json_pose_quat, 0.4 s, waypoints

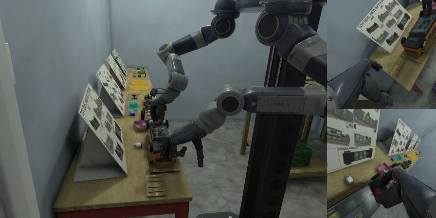R 379 -150 118, 0 0 -100, 49 -87 0, 24, tips 15 26 124, 24 65 125, 7 65 125, -10 42 60, -22 41 55. L 349 256 155, 0 0 -100, -91 42 0, 90, tips 15 6 124, 24 -100 126, 7 -100 125, -10 -41 66, -22 -39 59. Base. Camera 496 844 530, -13 -93 -34, -99 13 2
{"right": {"position": [0.379, -0.150, 0.118], "rotation": [0.002, 0.968, 0.253, 0.001], "gripper": 0.024, "thumb": [0.015, 0.026, 0.124], "index": [0.024, 0.065, 0.125], "middle": [0.007, 0.065, 0.125], "ring": [-0.010, 0.042, 0.060], "little": [-0.022, 0.041, 0.055]}, "left": {"position": [0.349, 0.256, 0.155], "rotation": [0.001, 0.538, -0.843, -0.002], "gripper": 0.090, "thumb": [0.015, 0.006, 0.124], "index": [0.024, -0.100, 0.126], "middle": [0.007, -0.100, 0.125], "ring": [-0.010, -0.041, 0.066], "little": [-0.022, -0.039, 0.059]}, "base": [0.000, 0.000, 0.000]}

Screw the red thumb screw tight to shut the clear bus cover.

{"right": {"position": [0.379, -0.150, 0.119], "rotation": [-0.002, 0.766, 0.642, 0.001], "gripper": 0.028, "thumb": [0.015, 0.025, 0.124], "index": [0.024, 0.068, 0.125], "middle": [0.007, 0.069, 0.125], "ring": [-0.010, 0.042, 0.063], "little": [-0.022, 0.041, 0.057]}, "left": {"position": [0.349, 0.256, 0.156], "index": [0.024, -0.100, 0.125]}}
